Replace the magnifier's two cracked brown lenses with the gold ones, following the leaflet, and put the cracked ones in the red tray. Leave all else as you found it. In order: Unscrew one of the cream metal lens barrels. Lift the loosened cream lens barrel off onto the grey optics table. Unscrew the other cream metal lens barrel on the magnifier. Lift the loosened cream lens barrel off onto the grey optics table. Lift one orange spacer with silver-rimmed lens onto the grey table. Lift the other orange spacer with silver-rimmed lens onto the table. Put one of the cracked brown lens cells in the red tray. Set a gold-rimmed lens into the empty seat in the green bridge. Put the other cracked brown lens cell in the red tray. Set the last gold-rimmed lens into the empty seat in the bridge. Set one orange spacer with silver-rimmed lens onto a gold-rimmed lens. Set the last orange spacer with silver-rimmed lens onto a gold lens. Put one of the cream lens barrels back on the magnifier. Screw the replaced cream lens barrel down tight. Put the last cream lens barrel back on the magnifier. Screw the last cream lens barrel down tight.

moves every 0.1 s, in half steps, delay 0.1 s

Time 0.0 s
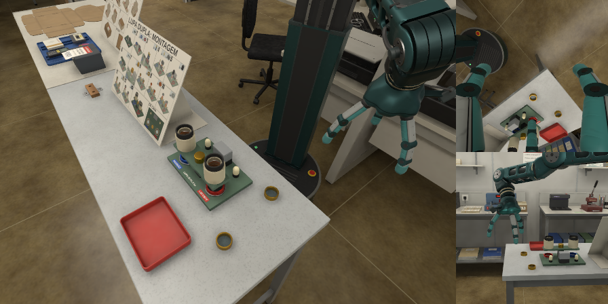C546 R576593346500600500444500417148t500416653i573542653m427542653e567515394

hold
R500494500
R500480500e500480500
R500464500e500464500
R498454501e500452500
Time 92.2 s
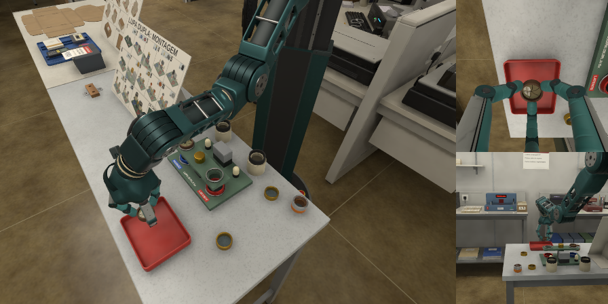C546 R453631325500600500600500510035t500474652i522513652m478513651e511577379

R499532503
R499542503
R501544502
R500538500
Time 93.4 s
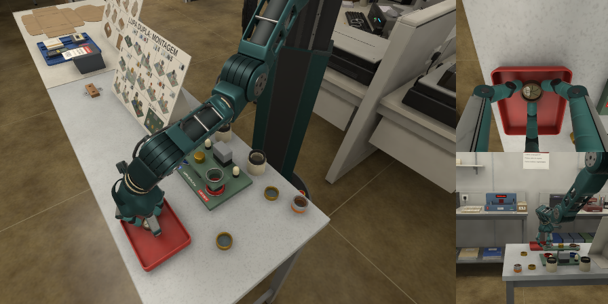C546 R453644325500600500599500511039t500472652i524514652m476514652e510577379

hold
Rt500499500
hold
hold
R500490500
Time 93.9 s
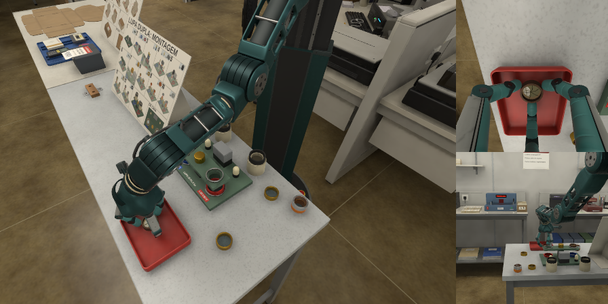C546 R453644325500600500599500511041t500470652i525514652m476514652e510577379

R500476500t500497500i502501500m498501500
R502458499t500494500i506504500m494504500
R508440499m494504501
R528436494t500496501i505503501m495503501
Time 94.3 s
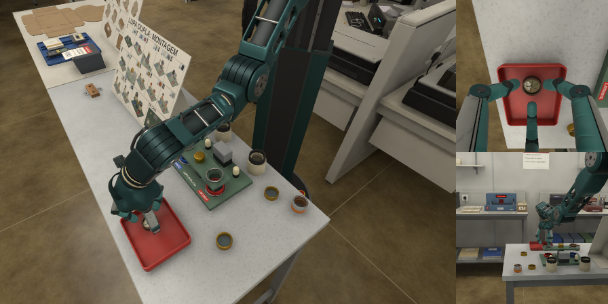C546 R454635325500600500599500511051t500465652i529517652m471517652e511578380

R549442487
R571460479
R589480474
R599496472
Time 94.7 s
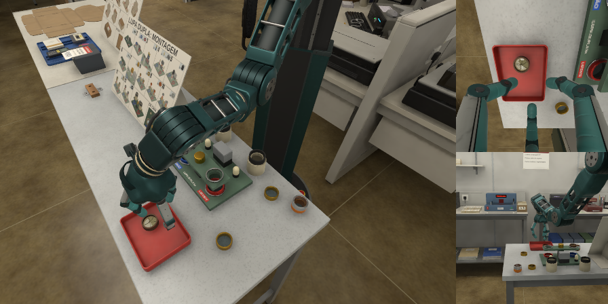C546 R468626321500600500599500511056t500463653i531518653m469518653e519581379

R601500472
R601504472
R595506474
R581518477
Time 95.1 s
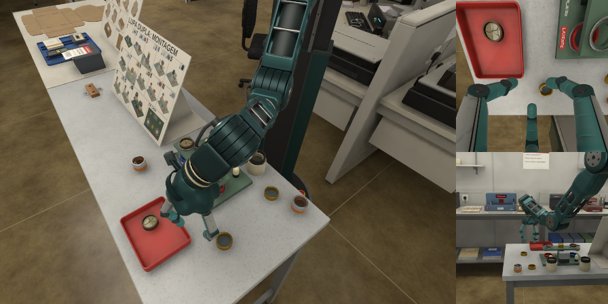C546 R490626315500600500599500511056t500463653i531518653m469518653e529584378

R563528480
R539534489
R516530496
R504520499
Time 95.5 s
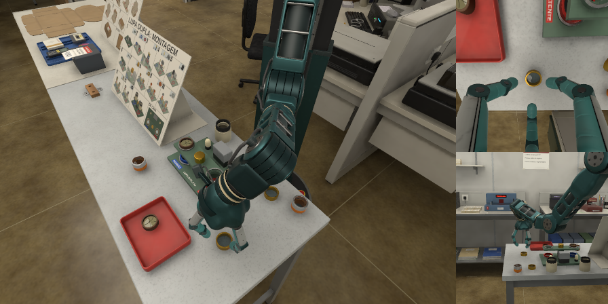C546 R499633312500600501599500511056t500463653i531518653m469518653e534585377

R500508500
hold
hold
R500510504t500503500i498499500m502499500
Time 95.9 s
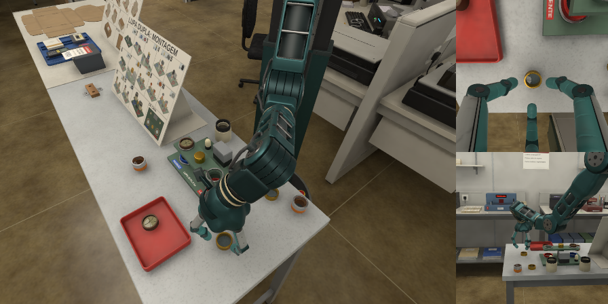C546 R500634312500600500599500511056t500463653i531518653m469518653e534585377

R498522507t500504499i495497499m505497499
R498534507t500502500i498499500m502499500
R500540504t500503499i496498499m504498499
R501538504t500502500i499499500m501499500
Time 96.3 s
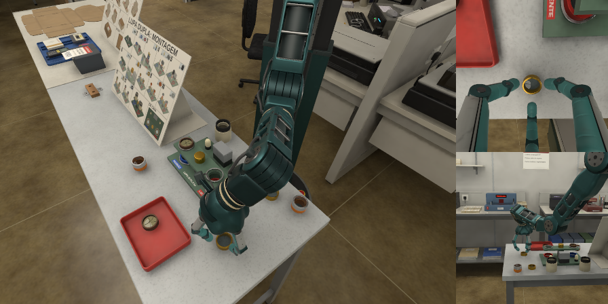C546 R499640314500600501599500511049t500467652i528516652m472516652e534586379

R501526502i497498499m502499499
R500514500t500505499i494496498m506496498
Rt500501500i499500500m501500500
Rt500503499i496498499m504498499
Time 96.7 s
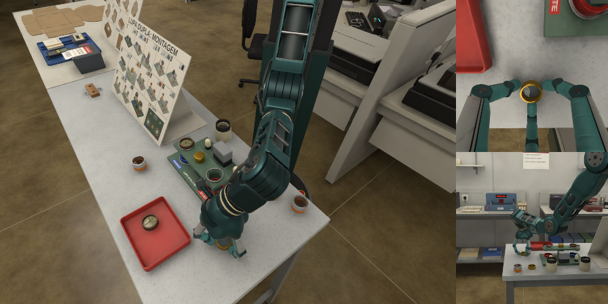C546 R499644314500600501599500511039t500471652i524514651m476514651e534586379

Rt500501501i501500502m499500502
Rt500503501i498499501m502499501
Rt500503501i498499501m502499501
Rt500501500i499500500m501500500
Rt500503498i495497498m504497498
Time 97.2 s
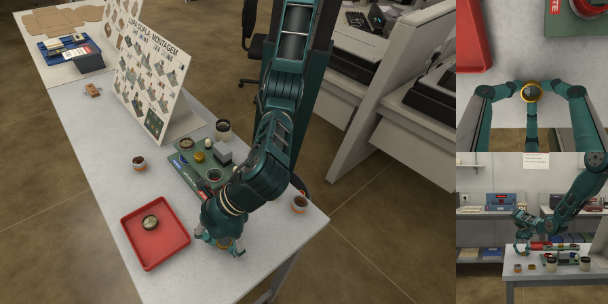C546 R499644314500600500599500511037t500473653i523513653m477513652e534586379

Rt500507497i491495496m509495496
Rt500509497i489494496m511494496
hold
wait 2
R500488500
